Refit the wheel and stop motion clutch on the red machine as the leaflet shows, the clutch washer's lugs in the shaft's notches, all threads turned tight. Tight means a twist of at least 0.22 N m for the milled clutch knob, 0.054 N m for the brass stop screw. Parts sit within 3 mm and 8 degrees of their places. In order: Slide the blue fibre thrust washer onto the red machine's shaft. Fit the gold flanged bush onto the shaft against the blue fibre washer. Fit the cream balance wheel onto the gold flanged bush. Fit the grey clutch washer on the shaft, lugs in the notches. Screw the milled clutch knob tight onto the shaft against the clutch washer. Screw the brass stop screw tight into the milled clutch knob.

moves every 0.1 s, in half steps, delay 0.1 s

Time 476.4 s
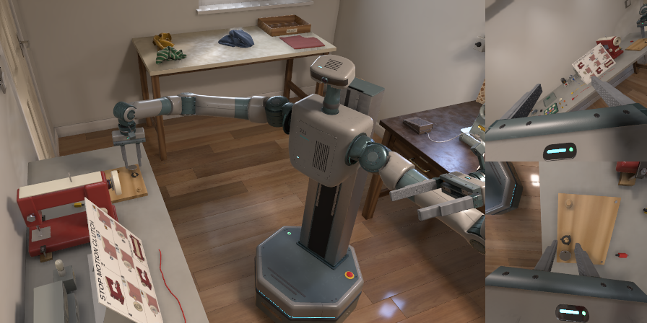C536 R390768605499600500404500471044e445723666 L600659426404522483493540591128e694720462

hold
R501516502
R501534502
R501548504
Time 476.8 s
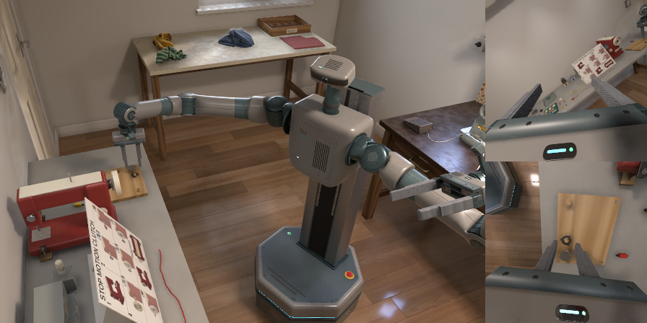C536 R390770605499600500404499471044e445723666 L600659426404522483493540591128e694720462

R501552504
R501550502
R501544502
R501530502
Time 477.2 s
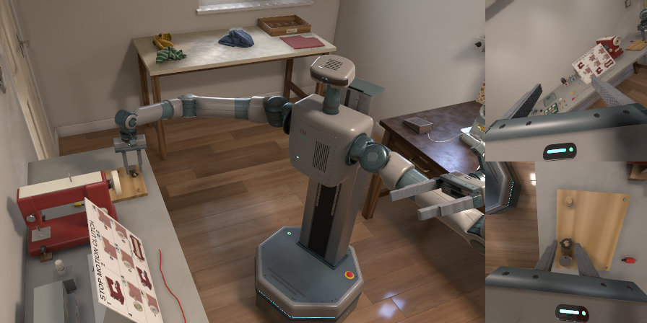C536 R390778605499600500404499471044e446726667 L600659426404522483493540591128e694720462

hold
hold
hold
hold
R503498501500500500460
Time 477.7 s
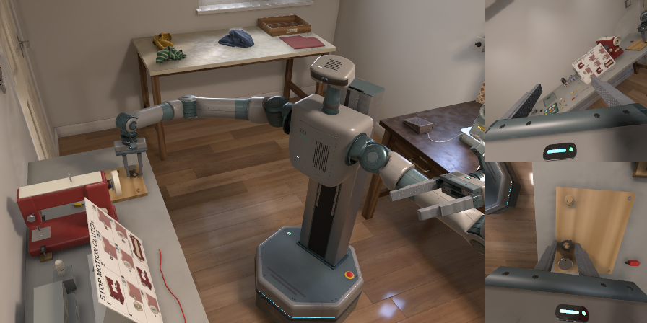C536 R389781605499600500404499471044e446727667 L600659426404522483493540591128e694720462

R503498501500500500460
R503498501500500500466
hold
hold
hold
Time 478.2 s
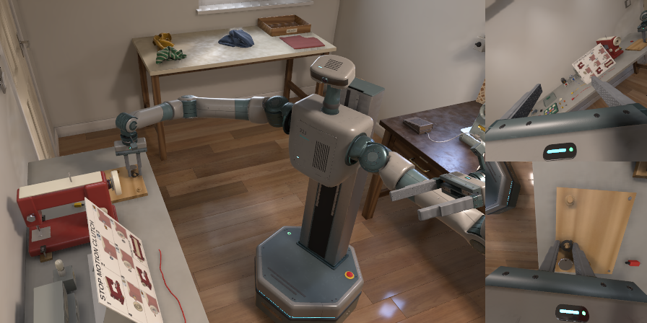C536 R390781605499600500404499471033e446727667 L600659426404522483493540591128e694720462

R500478500
R500456500
R501430496497500503500
R505418490494502506500
R510420474488504514500
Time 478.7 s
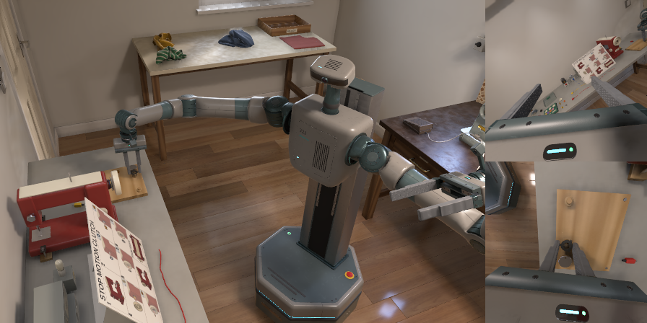C536 R389776605499600500404499471033e446726667 L600659426404522483493540591128e694720462

R514430458483508524500
R517446442477508533500
R519460433474510538500
R520468431470510539500
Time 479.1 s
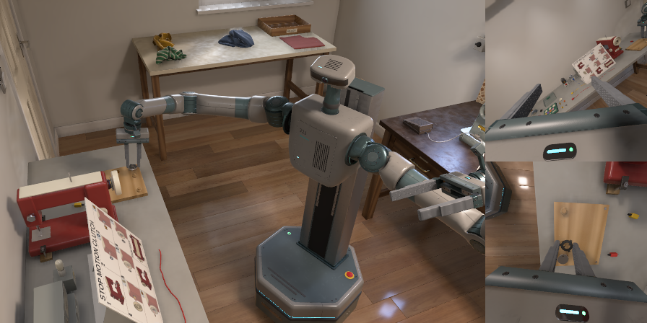C536 R391764599487599493404486475033e447723670 L600659426404522483493540591128e694720462

R521468428470510539500e513496536
R522470430470510539500e512498532
R522468430469510541500e510500524
R522468430469510541500e507508515
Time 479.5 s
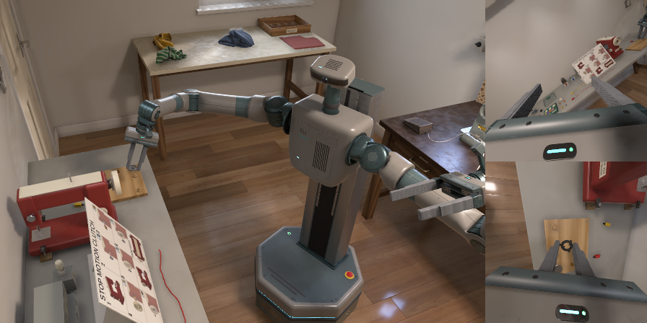C536 R394760588465592480409462484033e449723676 L600659426404522483493540591128e694720462

R522466430469510541500e504514507
R524466431471510541500e501520496
R524466431471510541500e498526486
R524464431471510541500
